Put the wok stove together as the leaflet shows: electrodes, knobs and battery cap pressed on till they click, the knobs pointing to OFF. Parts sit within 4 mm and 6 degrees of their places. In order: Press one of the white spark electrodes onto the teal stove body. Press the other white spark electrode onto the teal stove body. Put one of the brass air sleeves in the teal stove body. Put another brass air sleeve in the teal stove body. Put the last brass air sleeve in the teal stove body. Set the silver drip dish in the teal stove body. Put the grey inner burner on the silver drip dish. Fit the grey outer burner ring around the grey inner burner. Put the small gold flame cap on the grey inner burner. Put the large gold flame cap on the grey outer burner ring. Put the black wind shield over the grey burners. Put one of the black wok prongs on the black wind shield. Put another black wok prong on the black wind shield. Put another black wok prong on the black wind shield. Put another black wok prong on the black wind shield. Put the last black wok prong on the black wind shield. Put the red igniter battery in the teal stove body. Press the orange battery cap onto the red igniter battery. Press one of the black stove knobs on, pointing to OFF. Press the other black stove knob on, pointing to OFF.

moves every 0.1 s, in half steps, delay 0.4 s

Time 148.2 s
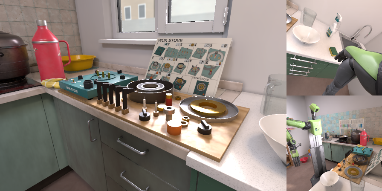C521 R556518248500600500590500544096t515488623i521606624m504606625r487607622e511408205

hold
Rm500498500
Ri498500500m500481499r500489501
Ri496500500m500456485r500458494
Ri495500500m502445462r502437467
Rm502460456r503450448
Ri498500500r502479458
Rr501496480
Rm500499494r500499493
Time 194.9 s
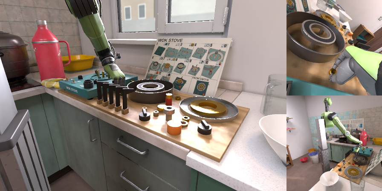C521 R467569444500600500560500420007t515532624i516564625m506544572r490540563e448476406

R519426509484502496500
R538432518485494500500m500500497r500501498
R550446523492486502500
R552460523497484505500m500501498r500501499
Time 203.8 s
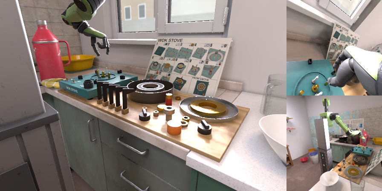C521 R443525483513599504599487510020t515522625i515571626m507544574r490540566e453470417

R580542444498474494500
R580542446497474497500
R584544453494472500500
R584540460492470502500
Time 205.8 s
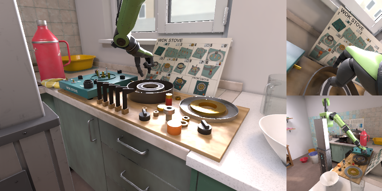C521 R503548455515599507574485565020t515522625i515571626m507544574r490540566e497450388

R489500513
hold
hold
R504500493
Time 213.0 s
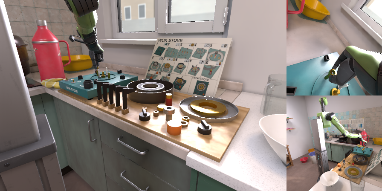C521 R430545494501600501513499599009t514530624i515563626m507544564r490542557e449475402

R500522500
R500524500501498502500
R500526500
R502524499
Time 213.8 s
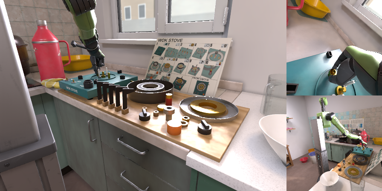C521 R430553493498600501514499599009t515530624i515563626m507544565r490542558e446474404

hold
Rt501506499i501495499
Rt500502500i500498500r500500499
Rt500499500i500501500m500500499r500500499
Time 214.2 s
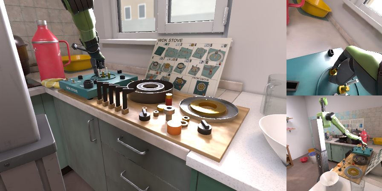C521 R430556493498600501513499599009t515530624i515563625m507544565r490542558e444473405

R500500500t499498500i500502500
R500498500t499497500i500504500
R500494500t500496500i500504500
R499484498500502500500t500497500i500504500
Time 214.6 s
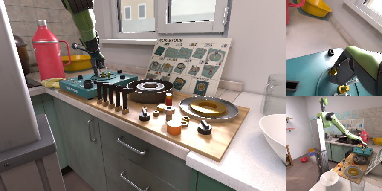C521 R430556493498600501513499599010t515529625i515563626m507544566r490542559e444473405

R499466498499504498500i500503500
R503450495499504496500t500498500i500504500m500499504r500499503
R506436484501504496500t500498500m499500506r500499505
R512432468503502495500m499500506r500498506
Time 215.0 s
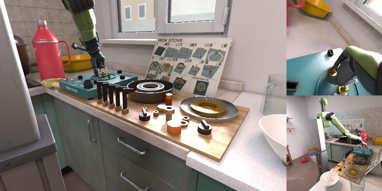C521 R430555493498600501513499599013t515527625i515565625m507544565r490542558e445473405

R524446445509496495500m500500505r500499505
R538468427514490498500
R552500419517484501500m500500502
R564524419518478503500m500500501r500500501
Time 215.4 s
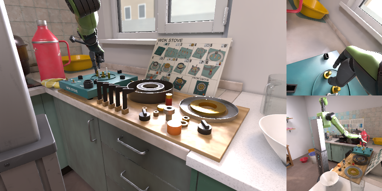C521 R431546492500600501516499599018t515524625i515570626m507543567r490542559e452476400

R574538423514476504500m500500501
R577538426508478506500
R579534428504478507500
R580526430500478506500
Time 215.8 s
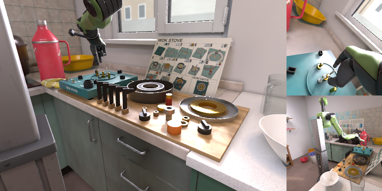C521 R439537478502599511509489599020t515523625i515572626m507543573r490540565e472478384

R582520429497480503500
R584518430492480502500
R584514428490480503500
R582510429488480503500
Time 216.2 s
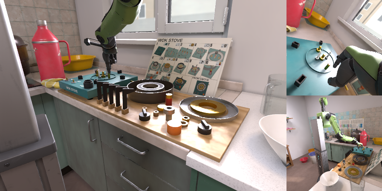C521 R454544464496598518495482598020t515523625i515572626m507543574r490540566e493470371

R579506428487480504500
R579504426486482502500
R579504426486484502500
R576504424488484501500
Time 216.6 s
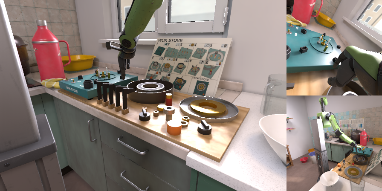C521 R474548447491599513478485596020t515523625i515572626m507543574r490540566e507456367

R573506421490484501500
R570508418492486500500
R567510414494488500500
R567512413498490499500
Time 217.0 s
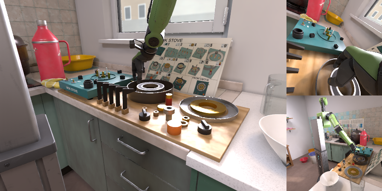C521 R491550430487599501465494593020t515523625i515572626m507543574r490540566e514445366

R562516412501492498500
R560520410503494495500
R556524411504496493500
R552528412506498490500
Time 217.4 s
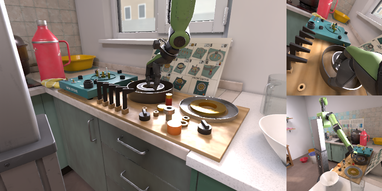C521 R507552412487599494455500589020t515523625i515572626m507543574r490540566e517442361

R547532416507500488500
R539532425507500488500
R526524445504502491500
R515516467502502493500
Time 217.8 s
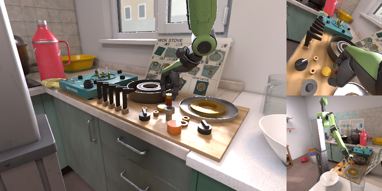C521 R521556393491599495450499587020t515523625i515572626m507543574r490540566e515446352

R508508485
R501502498499500498500
hold
hold
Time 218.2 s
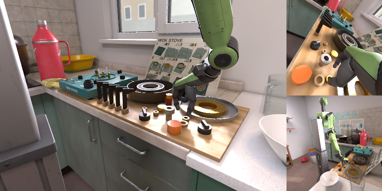C521 R529563377498600500450499587020t515523625i515572626m507543574r490540566e509455344

hold
hold
hold
hold
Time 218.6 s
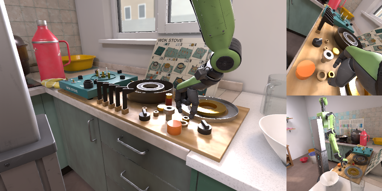C521 R531564375500600500451500587020t515523625i515572626m507543574r490540566e508456344

hold
R501502502500504500500
R501508504500508500500
R501516504500512500500
R503520503500516500500t501505500i500495500
R501518504500514500500t501506500
R501514502500510500500i500494500
R500508500t500505500i500494500
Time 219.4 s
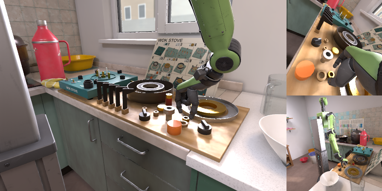C521 R531565376500600500453500588020t515523625i515572626m507543574r490540566e508457344

Rt500505500i500494500
Rt499502500i500494500
Rt500503499i500495499
Rt501508497i502491497m500500498r500500498
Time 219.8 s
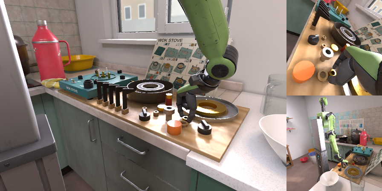C521 R531568376500600500462500593012t515528625i515567626m507543574r490540566e504462346

Rt501513496i502487495m500500497r500500497
R501500498t501513496m500500497
R499494498499496498500t502514496i502487496m500500497r500500497
R500486500500492500500m500500497r500500497
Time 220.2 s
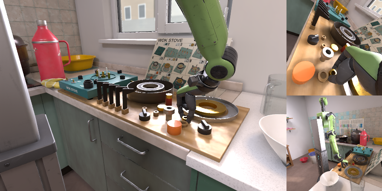C521 R531569377500600500462500593010t515529625i515564626m507543574r490540566e504462346

R499468511501486504500m500500497
R494454523500482508500m500500497r500500497
R483450551497484511500
R469452575496492514500m500500497r500501497
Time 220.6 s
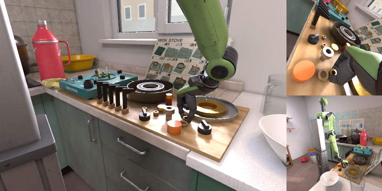C521 R531569376500600500462500593008t515530624i515562625m507543571r490540563e504461345

R456462587492500515500
R448470589491506511500m500500497
R442478587492510508500m500501498r499501499
R437484584494512508500
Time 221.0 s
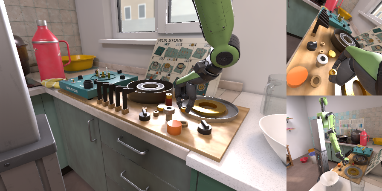C521 R530560382495600499451498587008t515530624i516563625m507544567r490540559e511452347

R432490582495516505500
R431494580496518501500m500501499r500501499
R431496580501520498500
R431498580505522496500
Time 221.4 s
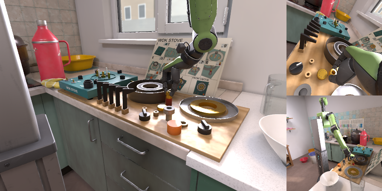C521 R520553399487599494453500588008t515530624i516563625m507544564r490541557e516444356

R430500582509526493500
R432502582510528491500
R431500580511530488500
R429498578511530488500
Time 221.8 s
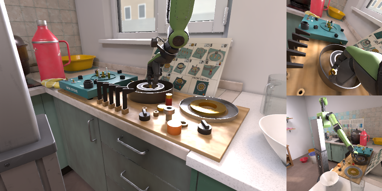C521 R503551419484598493466502594008t515530624i516563625m507545563r489543556e516442364

R426496577509530489500
R424492576507532490500
R422488576504530491500
R424484576500528494500
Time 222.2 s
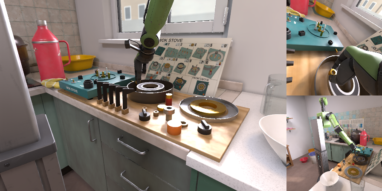C521 R488551437489599502487496599009t515530624i516563625m507545562r490543556e512449366

R426484577498526494500
R431484578495524495500
R434486575491522498500
R442488566492518500500
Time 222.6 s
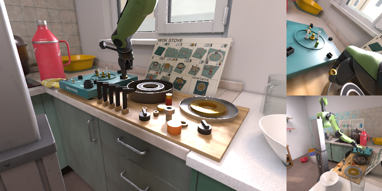C521 R472550453498600509510491599009t515530624i516563625m507545562r490543556e500464369

R457492547494510502500t503513496
R475494528496506501500
R491496513
hold
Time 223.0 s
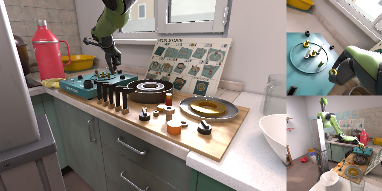C521 R457547470502600505528495596009t515530624i516563625m507545562r490543556e480476380

hold
hold
hold
hold
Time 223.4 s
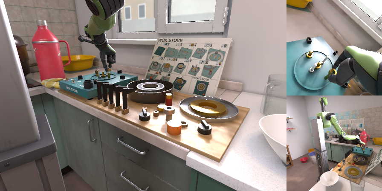C521 R450545477501600501533499594008t516531624i516563625m507545562r490543556e470478387

hold
R501500498
hold
R500500500
hold
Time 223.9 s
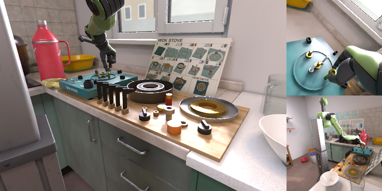C521 R450545477501600501533498594008t516531624i516563625m507545562r490543556e470478387

hold
R498502499
R497506497501500502500
R497510497
R498514499501498502500
R498516501501498502500
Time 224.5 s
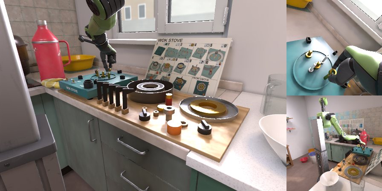C521 R450546477502600501533498594008t516531624i516563625m507545562r490543556e470478387

R500520500
R500526500499498502500
R500528500
R500524500
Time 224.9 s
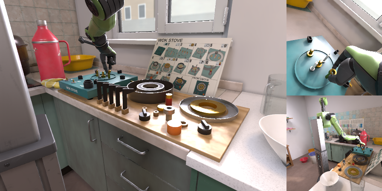C521 R450548477500600501533499594008t516531624i516563625m507545562r490543556e470478387

R500518500
R500510500500498500500
hold
hold
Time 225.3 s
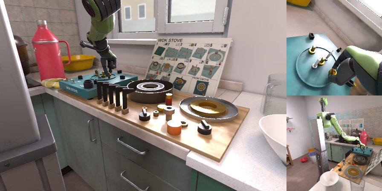C521 R450553477499600501532500595008t516531624i516563625m507545562r490543556e467479387

Rt501510498i501490497
R498500501t500503499i500497499
Rt500499500i500501500
Rt500498500i500502500
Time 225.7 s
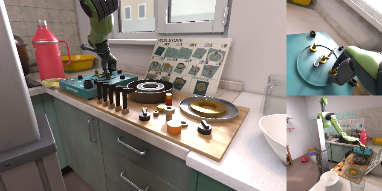C521 R450556477498600500531500595008t516531624i516563625m507545562r490543556e466479388

R500492500500502500500t500497500i500503500
R500486500500504500500t500497500i500503500
R499482498499504498500i500503500m500500501
R499480498500504500500i500502500m500499505r500498505
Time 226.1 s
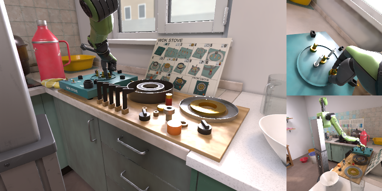C521 R450556477498600500531500595010t516529624i515564625m507545562r490543556e466479388

R500486500500504500500m500499506r501497506
Rm499500506r501497507
Rt499499500m499500506r500499505
Rm500499505r500500504
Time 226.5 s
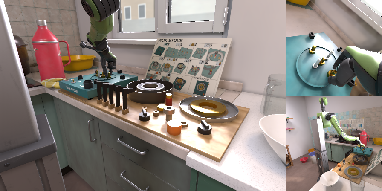C521 R449553477499600500533500594016t516526624i516568625m507545563r490543556e467479388

Rm500499504
Rm500500502
Rt500499500i500502500
Rt500491502i500511502m499501511
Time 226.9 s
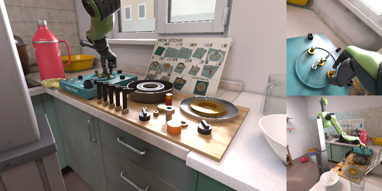C521 R450552477499600500534501594016t516525624i516569626m506544570r490540563e467479388

Rt500478502i500524502m498511533
Rt500469499i504527499m499541547
Rt500472497i507523497m499554538
Ri507514497m502549517
Rm502527502
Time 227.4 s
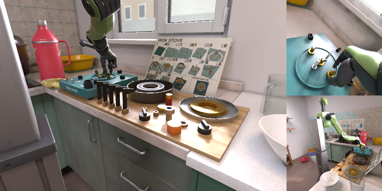C521 R450552477499600500534501594020t515523625i516573626m506543576r490540566e467479388

hold
hold
hold
Rm500501500
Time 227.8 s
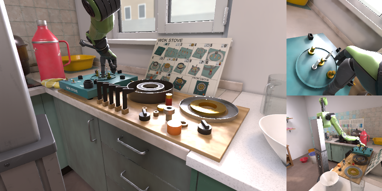C521 R450552477499600500534501594095t515489624i522604625m505595626r490540566e467479388

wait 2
R502490501502500499500t500513501i500492501m500491500
R508476500503500497500t500517501i500488501m500487500
R519458493505498495500t500515501i500487500m500488500
R529448479508496492500t500513500i501489500m500488500
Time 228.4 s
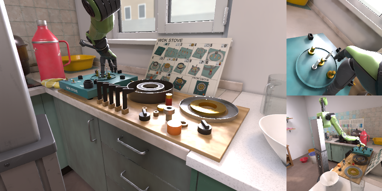C521 R449552477499600500534501594096t515488623i523605624m506606625r490540566e467479388

R544468456509492493500t500513500i501489500m500488500
R552498435505488495500t500513500i500488500m500488500
R551520431501488498500t500511500i500489500m500488500
R541528440500490500500t500509500i500488500m500488500
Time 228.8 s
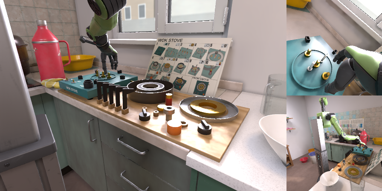C521 R453545476502600503533496594073t515504624i523591625m506593625r490540566e472478386

R527524457498492501500t500509500i500488500m500488500
R514514475498494501500t500509500i500487500m500488500
R505506488t500508500i500494500m500495500
Rt500503500i500495500m500495500
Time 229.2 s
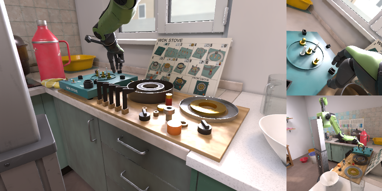C521 R462544465504600507526492596046t515518624i524579626m506580625r490540566e488472376

Rm500499500
Rt501504499i499496499m500497499r500500499
Rt501500500i500499500m500499500r500500501
Rt500504499i500498499m500498499r500501500 B500500493
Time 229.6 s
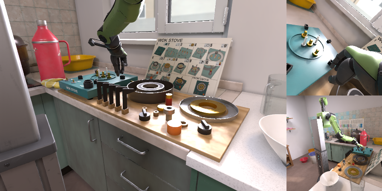C521 R466547458504600506522493597021t515529625i524564626m506566625r490540566e493470372

Rt500508498i500496499m500496499r500501498 B500500481
R502500499t499500500i500501500m500499500r499500500 B500500467
R503500497r500499501 B500500454
R503500497 B500500444
